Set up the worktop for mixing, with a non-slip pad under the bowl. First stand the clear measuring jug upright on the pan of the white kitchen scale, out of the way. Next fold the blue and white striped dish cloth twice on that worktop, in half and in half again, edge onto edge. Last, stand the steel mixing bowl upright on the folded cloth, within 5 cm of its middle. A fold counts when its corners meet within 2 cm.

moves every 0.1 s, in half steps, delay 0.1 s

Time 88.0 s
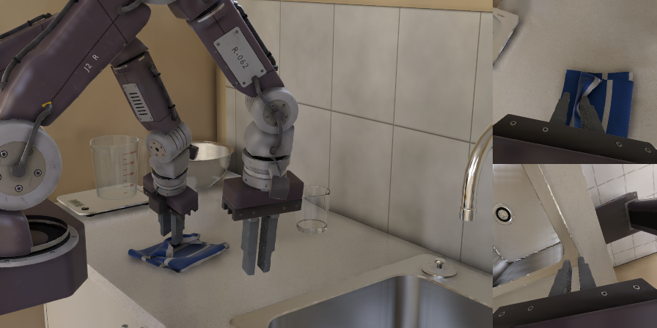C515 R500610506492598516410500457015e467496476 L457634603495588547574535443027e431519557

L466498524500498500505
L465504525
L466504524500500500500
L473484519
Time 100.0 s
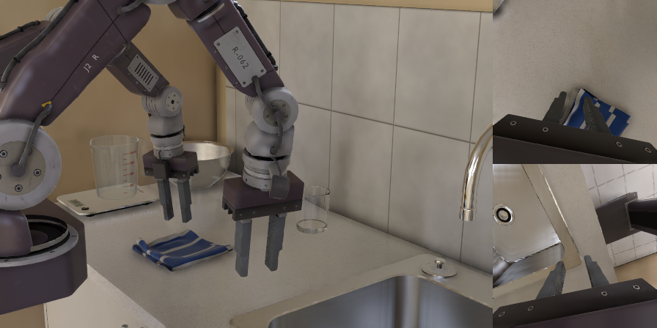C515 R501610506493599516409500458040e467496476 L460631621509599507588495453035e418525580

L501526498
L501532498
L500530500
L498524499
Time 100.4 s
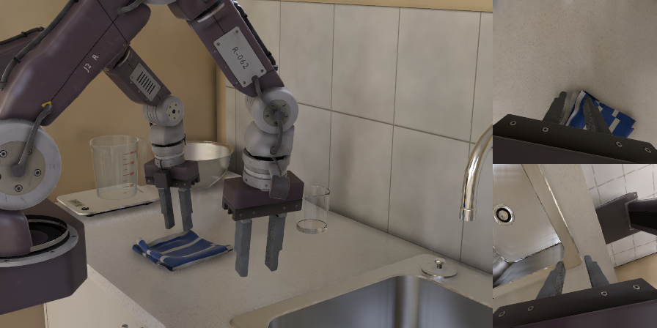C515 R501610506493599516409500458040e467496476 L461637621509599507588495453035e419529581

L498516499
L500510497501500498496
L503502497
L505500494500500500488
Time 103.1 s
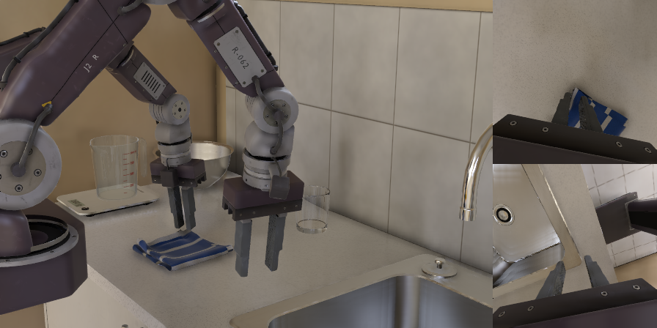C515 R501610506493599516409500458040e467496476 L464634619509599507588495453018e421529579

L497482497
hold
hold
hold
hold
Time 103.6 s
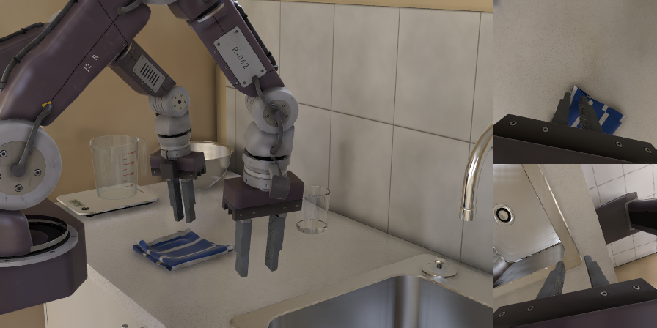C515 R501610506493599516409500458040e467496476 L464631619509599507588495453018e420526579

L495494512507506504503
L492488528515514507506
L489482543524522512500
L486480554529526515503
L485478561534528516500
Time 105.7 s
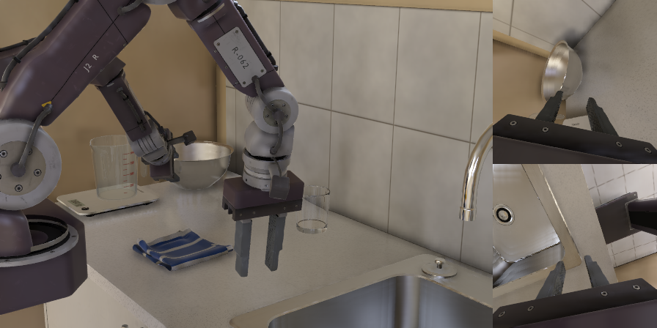C515 R501610506493599516409500458040e467496476 L454616677515546587503588453048e417536586

L494494529519518508500
L495496515512510505500
L497496503
hold
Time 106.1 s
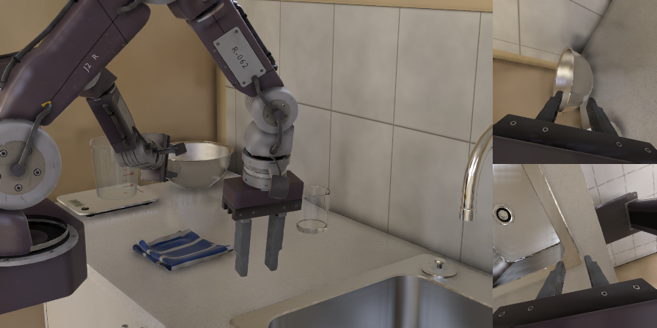C515 R501610506493599515409500458040e467496476 L453615684524534591491594467048e413542590

hold
hold
L502502510
L505508522
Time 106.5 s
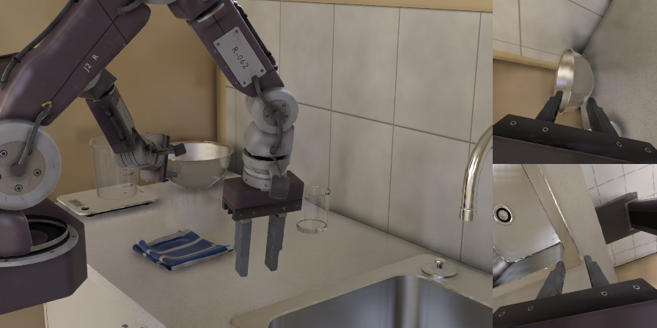C515 R501610506493599516409500458040e467496476 L453615684524534591491594467048e413542590

L509514539
L512518547500500500497
L510514543
L509510532
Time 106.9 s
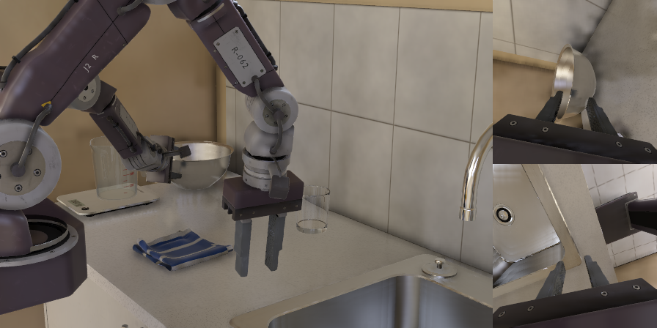C515 R501610506493599516409500458040e467496476 L455619693524534591491594467045e412551592

L504504520
L502500510
hold
L500500497
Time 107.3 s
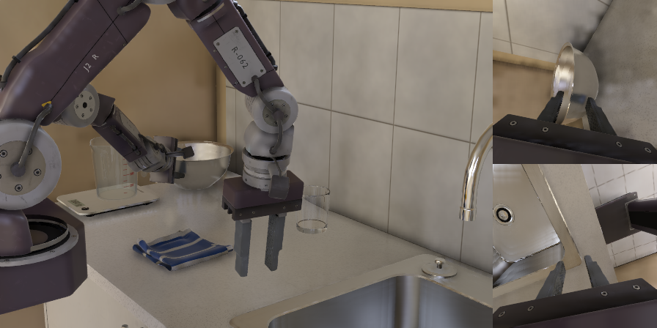C515 R501610506493599516409500458040e467496476 L456620697524534591491594467045e411560592

R498500499
L500498497500500500460
L500496497500500500460
L498496496500500500460
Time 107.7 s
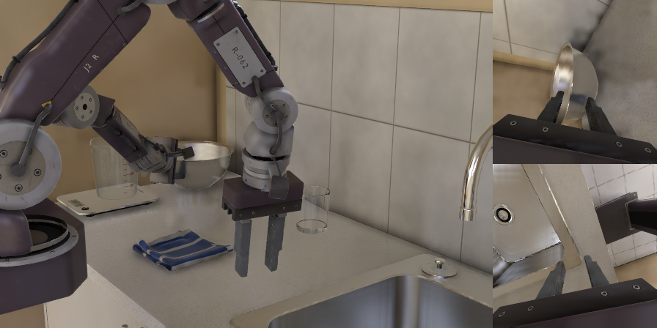C515 R501611506493599515409500458040e467496476 L456621697524534591491594467045e411561592

L497496497500500500460
hold
hold
L497492497
L497482497
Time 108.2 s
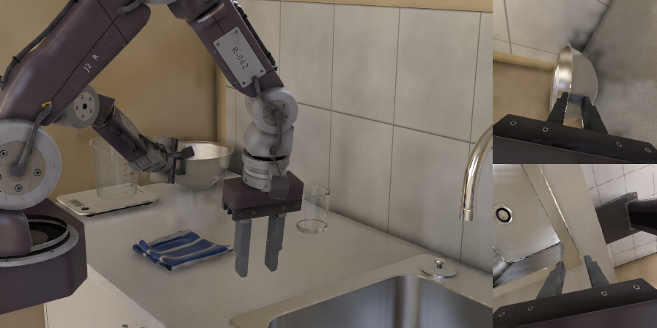C515 R500611506493599516409500458040e467496476 L456621697524534591491594467028e411560592

L497464497
L500448497
L500444497
R498498496 L498456496
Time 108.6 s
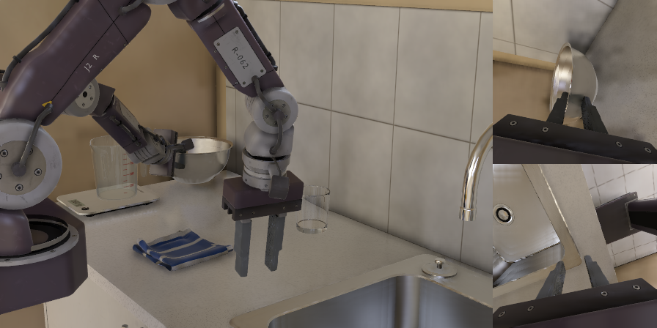C515 R500611506493599515409500458040e467496476 L456615698524535590491593466028e411553592

L498472496
L498486499
hold
L500496497504500498500
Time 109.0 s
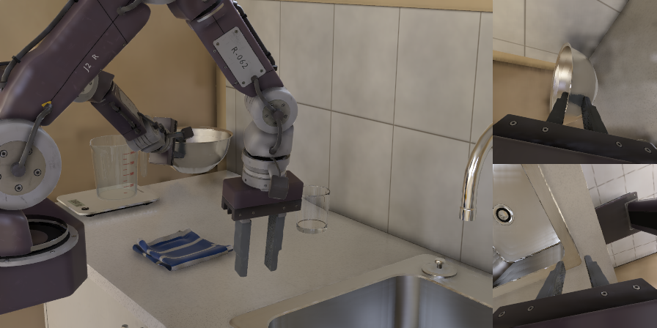C515 R500610506493599515409500458040e467496476 L456609697524535590491594466028e411548592

hold
hold
hold
L498494499
L503494487
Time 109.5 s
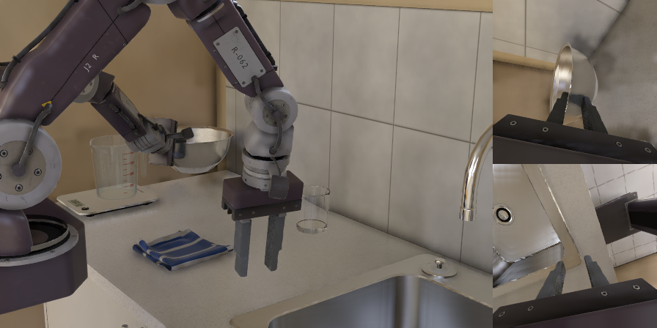C515 R500610506493599515409500458040e467496476 L456609697524535591491594467028e411548592

L509494468
L521494442
L532494417
L538492401
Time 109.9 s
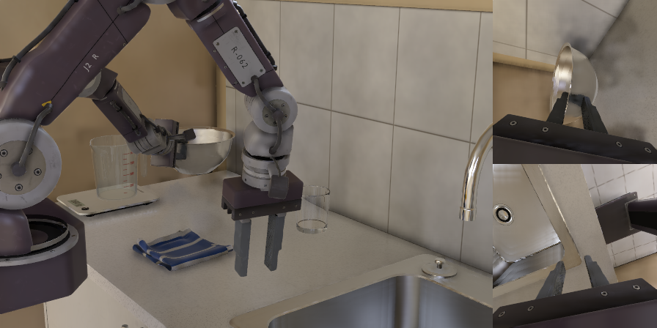C515 R500610506493599515409500458040e467496476 L458609691524534591491594467028e414544590

L536492397
L532494395
L523496393
L513496393
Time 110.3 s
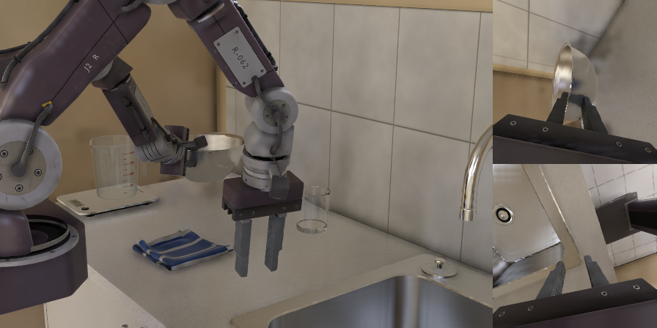C515 R501611506493599515409500458040e467496476 L466608670524534591491594467028e422534581

L506496392
L502496391
L500496392
L499498391
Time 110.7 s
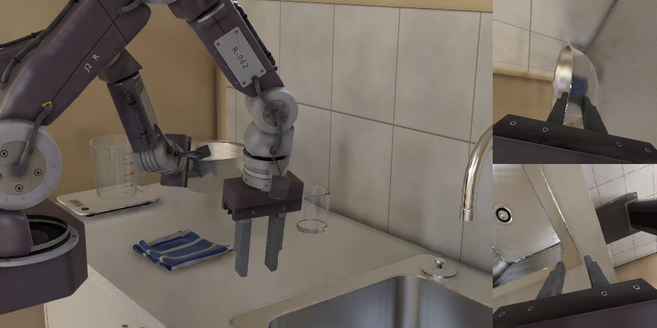C515 R500610506493599515409500458040e467496476 L468608648524534591491594467028e428528570

L499498391
L496498391
L493498391
L488500392
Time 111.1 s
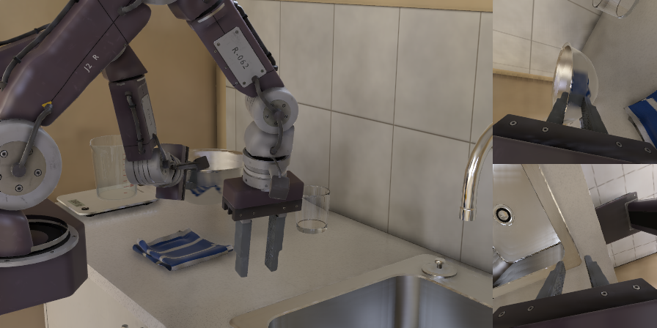C515 R501611506493599515409500458040e467496476 L468608625524534591491594467028e434524556

L482502392
L478502394
L475504394
L474506396
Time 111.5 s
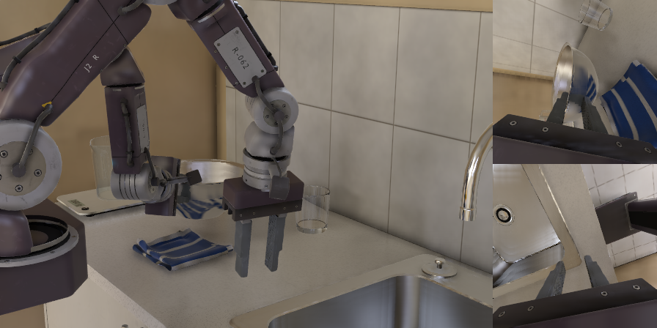C515 R501611506493599515409500458040e467496476 L465609602524534591491594467028e437523539

L474506398
L475514413
L480528435
L487536463
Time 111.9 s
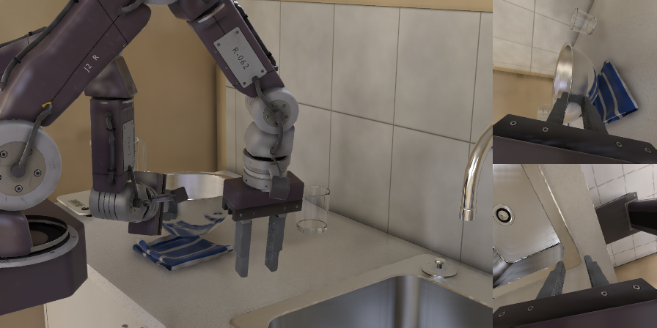C515 R501611505493599516409500458040e467496476 L460611581524534591491594467028e437524521

L495538485
L497530497
L497518500
L496506499
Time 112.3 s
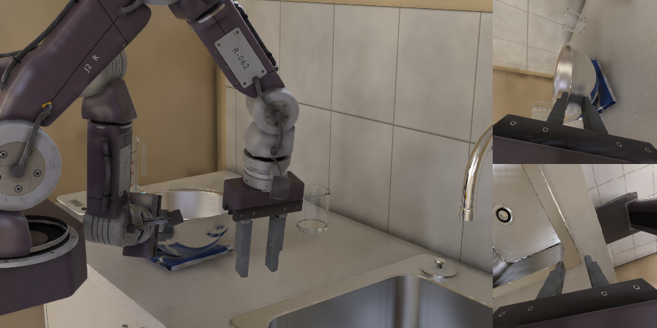C515 R501611505493599516409500458040e467497476 L459618577524534591491594467028e439532515

L496500499
hold
hold
hold
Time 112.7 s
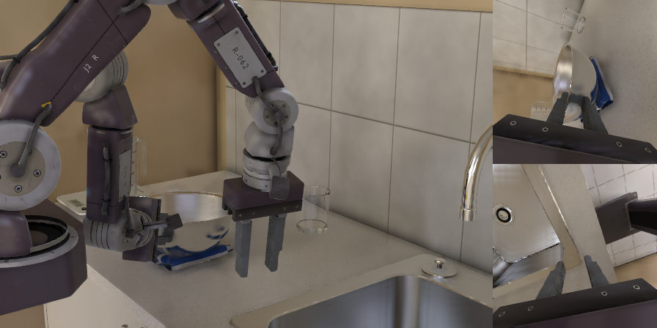C515 R501611505493598516409500458040e467496476 L459619576524534591491594467028e439533515

hold
hold
L496498502
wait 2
L496500502
hold
